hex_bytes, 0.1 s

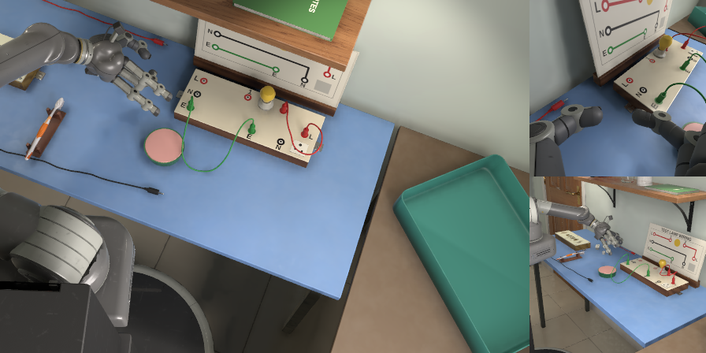R -143 1302 893, 79 56 25, 34 -6 -94, 38, tips 0 -32 158, 30 125 157, 0 30 160, -30 124 157. Base. Camera 1410, 10 90 42, 99 -11 0

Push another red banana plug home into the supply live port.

85B70585688D7A8756BF2800800800800800800800800800800800800800800800
